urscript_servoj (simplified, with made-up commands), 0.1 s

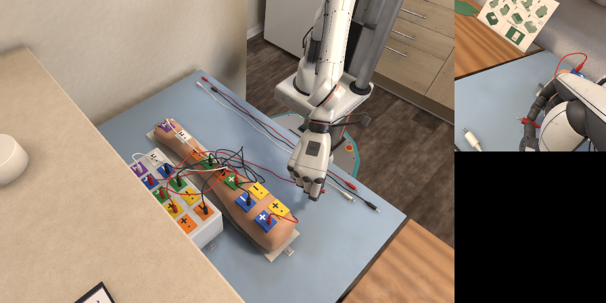R joints -36 6 123 -9 12 22, 511 363 47, -3 21 -98, 94 33 4, 0, tips 25 53 154, 27 78 156, 9 63 90, -14 58 81, -31 59 73. Torso joints 361. Base. Camera 1013 553 860, -39 -48 -79, -74 67 -3
servoj([-0.6230, 0.0995, 2.1487, -0.1538, 0.2057, 0.3920])
rq_move(255)
set_thumb([0.025, 0.053, 0.154])
set_index([0.027, 0.078, 0.156])
set_middle([0.009, 0.063, 0.090])
set_ring([-0.014, 0.058, 0.081])
set_little([-0.031, 0.059, 0.073])
set_torso([0.361])
set_base([0.000, 0.000, 0.0000])

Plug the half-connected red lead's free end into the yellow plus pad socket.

servoj([-0.6172, 0.0496, 2.1651, -0.1124, 0.1391, 0.1931])
set_thumb([0.027, 0.070, 0.145])
set_index([0.029, 0.062, 0.147])
set_middle([0.009, 0.063, 0.089])
set_ring([-0.014, 0.060, 0.080])
set_little([-0.030, 0.059, 0.072])
set_base([0.000, 0.000, -0.0003])
